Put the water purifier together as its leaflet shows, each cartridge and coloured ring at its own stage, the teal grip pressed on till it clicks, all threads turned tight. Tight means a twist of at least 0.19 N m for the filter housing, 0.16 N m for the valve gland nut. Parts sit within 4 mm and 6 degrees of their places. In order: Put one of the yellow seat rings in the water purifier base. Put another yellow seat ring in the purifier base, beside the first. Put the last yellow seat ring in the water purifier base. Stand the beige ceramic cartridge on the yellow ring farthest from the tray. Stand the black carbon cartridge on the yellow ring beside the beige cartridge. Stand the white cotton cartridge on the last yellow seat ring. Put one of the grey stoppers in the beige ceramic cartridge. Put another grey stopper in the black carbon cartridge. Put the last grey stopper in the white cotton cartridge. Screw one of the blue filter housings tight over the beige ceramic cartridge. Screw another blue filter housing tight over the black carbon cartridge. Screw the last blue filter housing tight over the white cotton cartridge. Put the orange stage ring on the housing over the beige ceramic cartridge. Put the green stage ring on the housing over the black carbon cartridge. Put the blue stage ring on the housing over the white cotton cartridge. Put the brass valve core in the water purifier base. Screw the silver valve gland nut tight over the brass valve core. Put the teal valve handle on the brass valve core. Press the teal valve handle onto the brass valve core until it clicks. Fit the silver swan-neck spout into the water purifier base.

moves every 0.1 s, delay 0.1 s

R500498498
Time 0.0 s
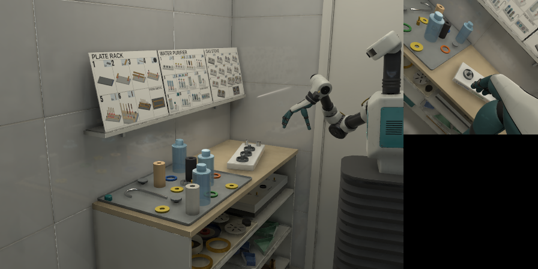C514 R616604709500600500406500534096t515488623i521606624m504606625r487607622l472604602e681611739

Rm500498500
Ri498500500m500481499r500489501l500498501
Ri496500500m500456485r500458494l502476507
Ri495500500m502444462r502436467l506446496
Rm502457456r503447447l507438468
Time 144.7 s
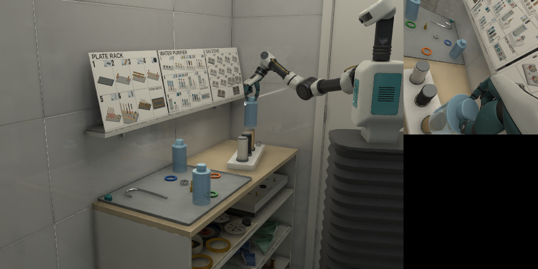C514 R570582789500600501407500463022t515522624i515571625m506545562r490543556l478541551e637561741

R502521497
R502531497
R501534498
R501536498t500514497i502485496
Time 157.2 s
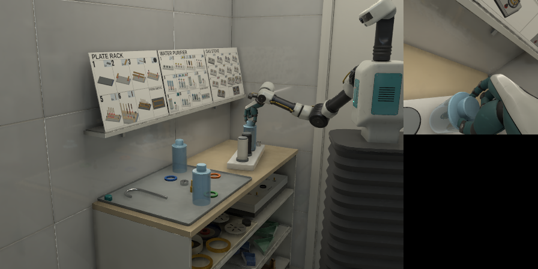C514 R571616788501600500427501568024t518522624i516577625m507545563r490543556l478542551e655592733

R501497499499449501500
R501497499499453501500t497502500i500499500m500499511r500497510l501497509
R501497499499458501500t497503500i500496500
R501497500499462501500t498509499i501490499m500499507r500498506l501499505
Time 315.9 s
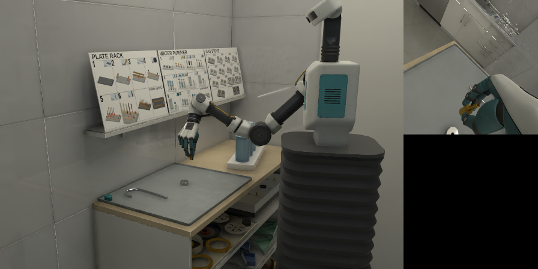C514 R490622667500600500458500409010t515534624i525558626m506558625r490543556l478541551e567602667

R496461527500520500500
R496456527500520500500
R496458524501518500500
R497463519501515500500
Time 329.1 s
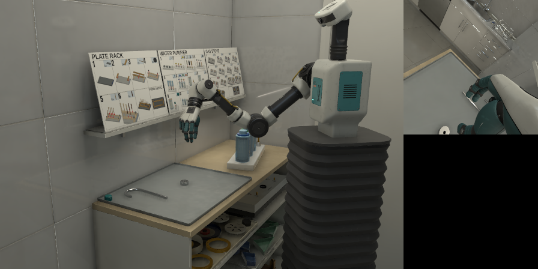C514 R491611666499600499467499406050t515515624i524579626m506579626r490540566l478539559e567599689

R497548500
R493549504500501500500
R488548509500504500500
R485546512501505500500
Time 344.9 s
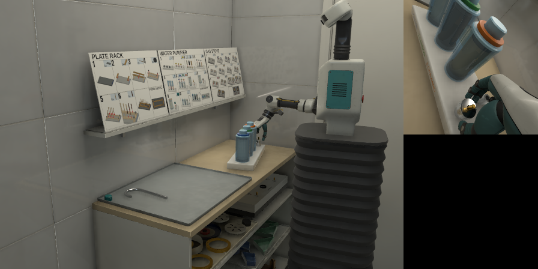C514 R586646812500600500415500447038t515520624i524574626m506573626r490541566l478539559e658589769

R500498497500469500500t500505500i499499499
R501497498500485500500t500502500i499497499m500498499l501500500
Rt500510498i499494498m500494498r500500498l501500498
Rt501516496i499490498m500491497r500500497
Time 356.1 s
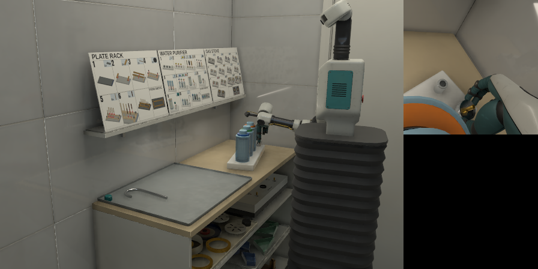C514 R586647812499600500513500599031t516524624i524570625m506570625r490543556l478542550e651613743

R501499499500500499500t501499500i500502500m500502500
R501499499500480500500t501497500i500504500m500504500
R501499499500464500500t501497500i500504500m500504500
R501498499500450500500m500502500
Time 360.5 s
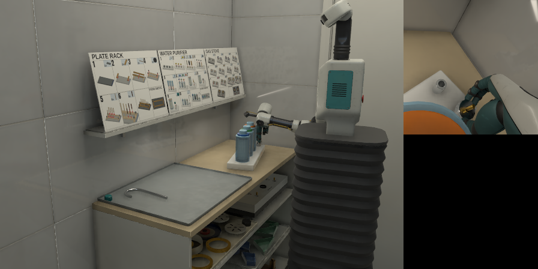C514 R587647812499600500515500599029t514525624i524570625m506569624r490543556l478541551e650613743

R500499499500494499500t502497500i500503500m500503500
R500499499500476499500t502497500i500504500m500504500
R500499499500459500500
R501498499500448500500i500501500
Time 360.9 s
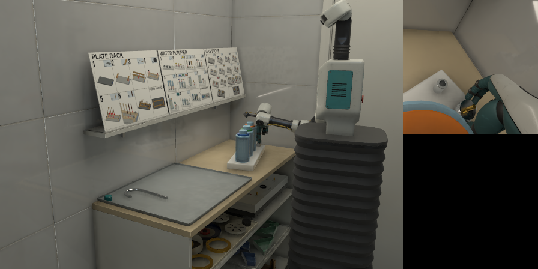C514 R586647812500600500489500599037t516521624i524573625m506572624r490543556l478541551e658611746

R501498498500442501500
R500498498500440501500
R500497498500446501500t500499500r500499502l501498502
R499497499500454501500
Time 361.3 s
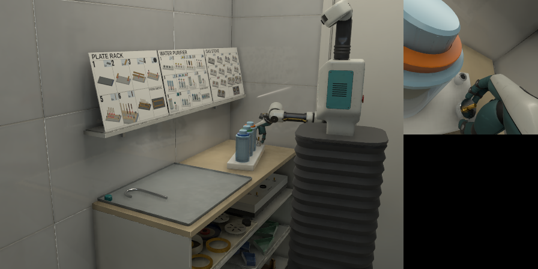C514 R587648812501600500422500563038t516521624i524574625m506573624r490543556l478541551e677596759

R499497499500460501500
R500498500500462500500m500500501r500500502l500500501
R500498500500462500500r500499502
R500498500499462500500
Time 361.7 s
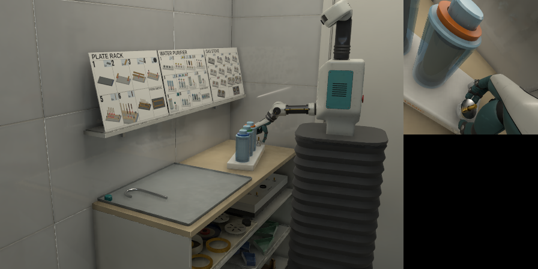C514 R587648812501600501401501514039t516520624i524574625m506574625r490542559l479540553e677587767

R500498500499461500500l500500501
R500498499500459500500
R500498498500457501500t499501500i499500500r500500502l500500503
R499498498500457501500t499503500i500499500m500498500r500499506l501499505
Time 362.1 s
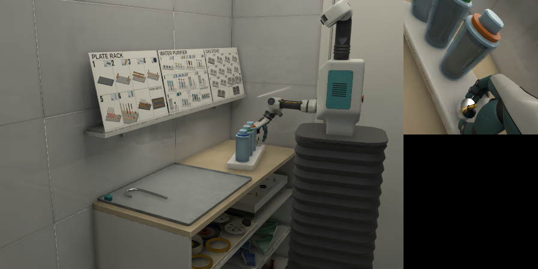C514 R587648812500600501408500460039t516520624i524574625m506574625r490541560l478540555e664589768

R499498498500458500500t500509499i500495500m500495499r500499504l501500504
R500497498500469499500t501516497i500492499m500492498r499500500l501500500
R501497497500484499500t502518495i499491498m500491497r500500497l501500497
R501498498t500515496i499494498m500494498l501500497
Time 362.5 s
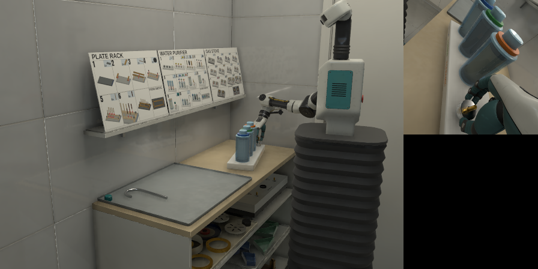C514 R586647812500600500433500426031t516525624i524571625m506571625r490541562l479539557e646589768

R501498498t500512497i499495499r500500497l501500498
Rt500513496i499495499m500494498l500500498
R501498498500504500500t499509498i500497500m500496499r500500497l500500498
R501498499500517500500r500501497l500500498
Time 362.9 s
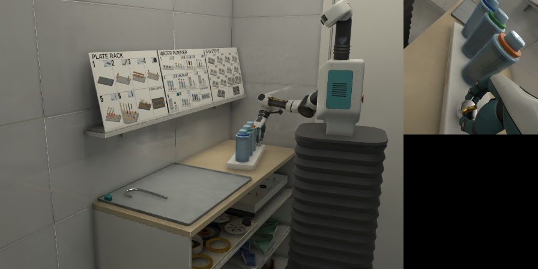C514 R586647812500600500432500426031t516525624i524571625m506571625r490540560l479539554e646589768

R501498499500530500500l500501498
R501498499501539500500t500513497i499493499m500492498r500501498
R501498499500543500500t500515496i499492498m500491497r500501498l500501499
R500499499500543501500t501517495i498490498m500489497l500501499
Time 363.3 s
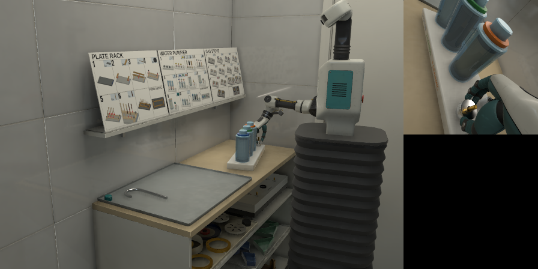C514 R587647812501600500406501466030t515526624i524571625m506572625r490541557l478540552e666589768

R500499499500541501500r499501499
R500499499501539500500r499502499l500501499
R500499499500538500500
R500499499500538501500
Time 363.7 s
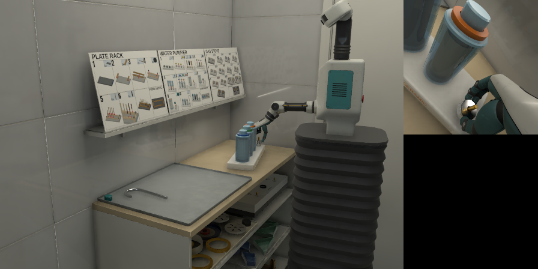C514 R587647811500600500402500520029t515526624i524570625m506571625r490543556l478542551e678588766

R500499500500538501500t501516496i499492498
R500499500501541500500t501515496m500490497
R500499500500547499500t501516496i499491498
R500499500500553499500t500515496i499492498
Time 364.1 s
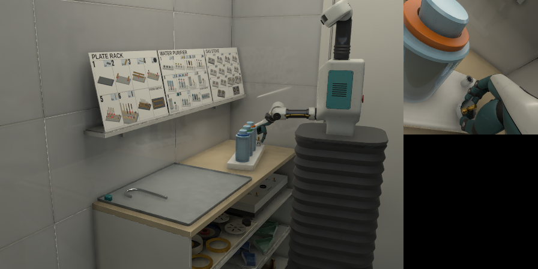C514 R586647811500600499428500569030t516526624i524570625m507571625r489543556l478542551e676598758

R500499500501558500500m499491497
R501499500501559499500t499512497i498494499m499493498
R501499500501552499500t499514497m499492498
R501499500500541499500t499511497i499495499m500494498
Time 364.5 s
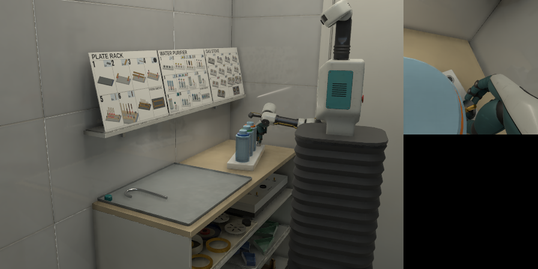C514 R586647811499600500496500600030t516526624i524570625m506570625r489543556l478542551e656612745

R502499500500526499500t500504499i500498499m500498499
R502499499500509499500t500499500i501501500m500501500
R502499499501488499500t500498500i500504500m500504500
R502498499501470500500t500498500i500504500m500504500
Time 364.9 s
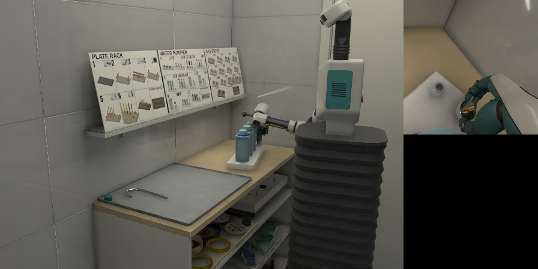C514 R586648812500600500513500599034t517523624i525571625m506572625r489543556l478542551e650613743

R502498499500454500500m500502500
R500498499500444500500m500501500
R499498498500440501500
R498497497500441501500
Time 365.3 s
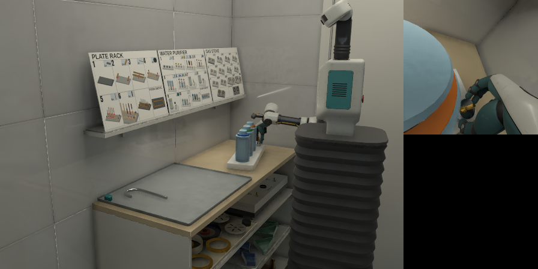C514 R587648812501600500448501585038t516522624i525574625m506574625r489543556l478542551e671604753

R498496497500448501500t499499500r500499502l500499501
R498496498500455502500
R499497498500459502500
R499497498500461501500t500499500r500500502l501500501
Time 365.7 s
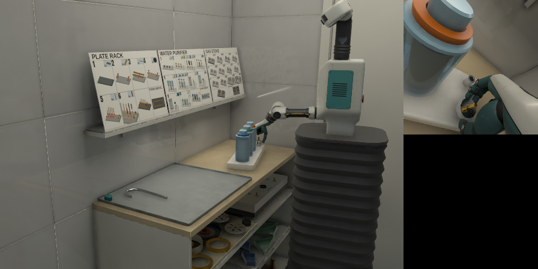C514 R587648812501600500407501537039t516521624i525575625m506574625r490542557l478541552e679590764

R499497499500462501500l501500501
R499497499499461501500i499499500l501500502
R499497499500460501500r500500502
R499497498500458501500
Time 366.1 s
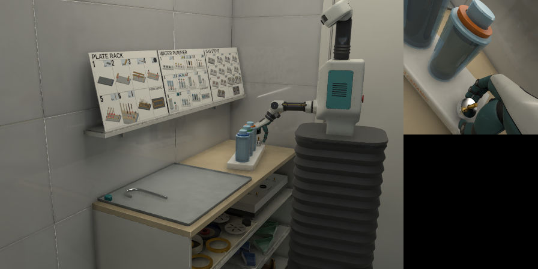C514 R587648812500600500401501486039t516521624i524575625m506575625r490542559l478541553e672587768

R499497499500456500500t499502500i499500500r500498507l501498506
R499497499500457500500t499504500i500501500
R499498498500460500500
R500498497500472500500t500501500i500499500m500499500
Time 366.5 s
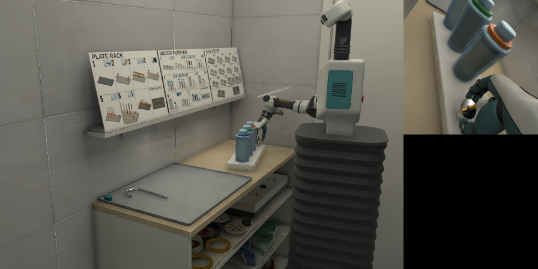C514 R587648812499600500425500434037t515524624i524575625m506575625r490540566l479539559e651589768

Rt501505499i500495499m500496499r500500499l500501499
R501498498501497499500t501513497i499492499m500493498r500500497l500500498
Rt501519495i499490498m500491497l501500497
R501498498500500500500t501512498i500496500m500495499r500500497l501501497
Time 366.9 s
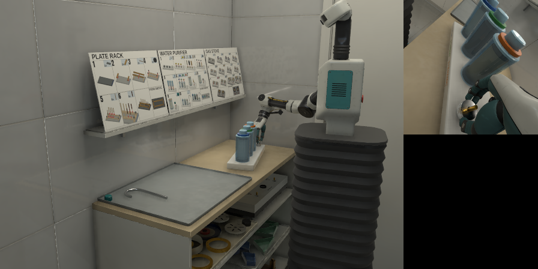C514 R587648812500600500433500426031t516525624i523570625m506571624r490540564l479539557e646589768

Rt501512497i500495499m500494499r500500497l501501497
Rt501514497
R500498499500506500500t501521494i499491498m500490497r500500497l500500498
R500498499501519500500t502529490i498487497m499486496l500500498
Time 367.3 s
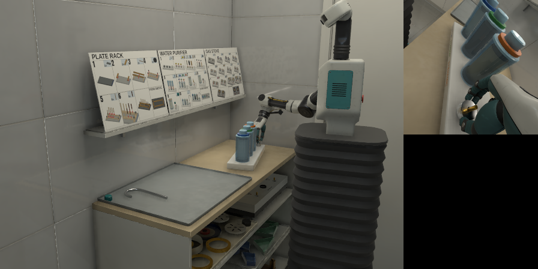C514 R587648812500600500432499427030t516526624i524570625m506571625r490540561l479540554e647589768

R501498499501533500500i498488497r500501497l500500498
R501499499500541500500i498487497r500501497l500501498
R500499499500544500500t502525492i499489498m500487496
R500499499500543500500t501521494i499490498m500489497r500501498l500501499
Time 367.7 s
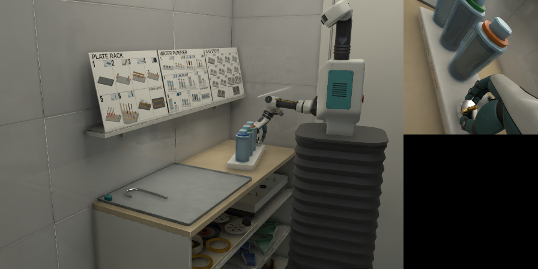C514 R587647812500600500405500469028t516527624i523570625m506571625r490541557l478541552e667588768

R500499499500540500500t500518495i499492498m500491497l500501499
R500500500500538500500t500513497i499494499m500493498r500501499
R500500500501537500500t500507498i499497499m500495498r500501499
R500499500501538500500t500506499i500498500m500496499
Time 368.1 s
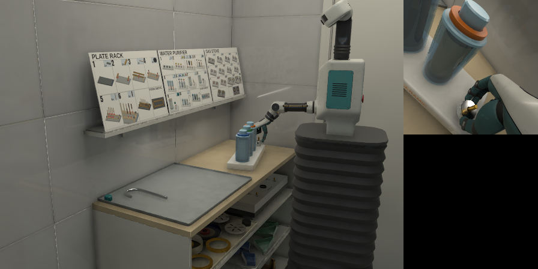C514 R586647811500600500403500522030t516526624i524570625m506571625r490542556l478541551e678588766

R500499500501539500500t500505499
R500500500500542500500t500509498i499496499m500494499
R500500499500548500500t500512497i499494499
R500500500500554499500i499495499
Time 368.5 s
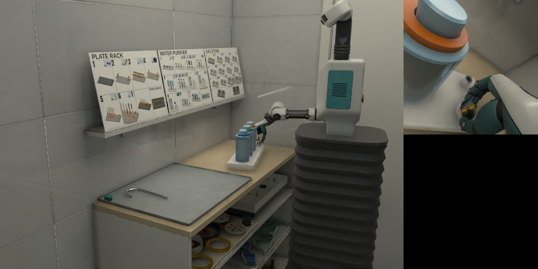C514 R586647811499600500430499572030t516525624i524570625m506571625r490543556l478542551e676599757

R501500500500558499500t500511497
R501500500500558499500
R501500500500551498500t499510498i499496499m500496499
R500499499500539498500t499507498i499497499m500497499
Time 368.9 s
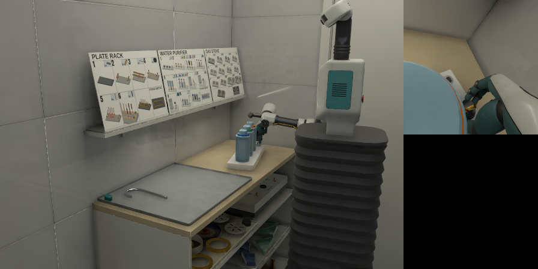C514 R586648812499600500499500600030t516525624i524570625m506570625r490543556l478542551e656612744

R501499499500522499500t500502500i500499500m500499500
R502499499500505499500t501499500i500502500m500502500
R502499499500484500500t501497500i500504500m500504500
R501499499500467500500t500497500i500504500m500505500
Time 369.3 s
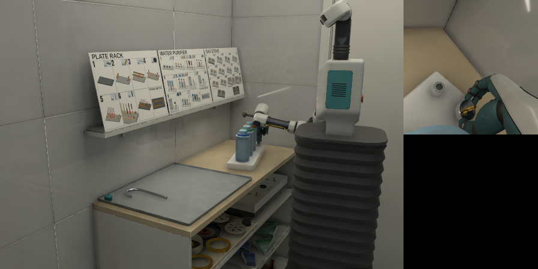C514 R587648812500600500511500599035t517522624i524571625m506572625r490543556l478542551e652613743

R501499499500452500500m500502500
R500498498500443500500
R499497498500440501500r500498502l500499501
R499496497500443501500t499499500r500498506l501498505
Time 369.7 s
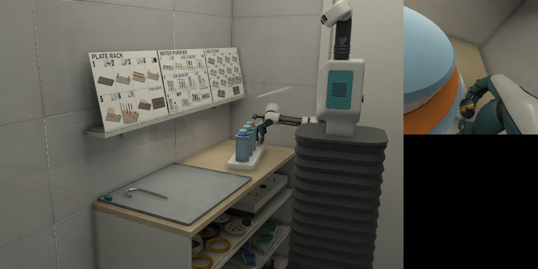C514 R587648812501600500444501583039t516520624i524574625m506574625r490542556l478541551e672604753

R499496498500450501500m500501500
R498497498500457501500
R498498498499461501500i499499500r500500502l500500502
R499498499499461501500
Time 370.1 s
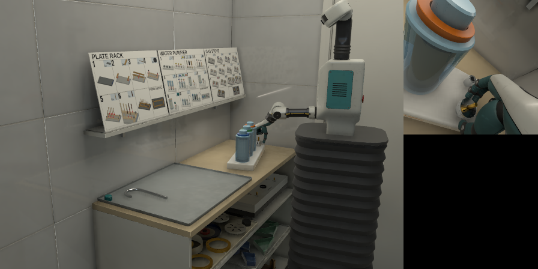C514 R587648812501600500406501535040t515520624i524575625m506575625r490541562l479539556e679590764

R499497499500462501500m500499500
R499497499500462501500
R499497499500460501500
R499497499499457500500
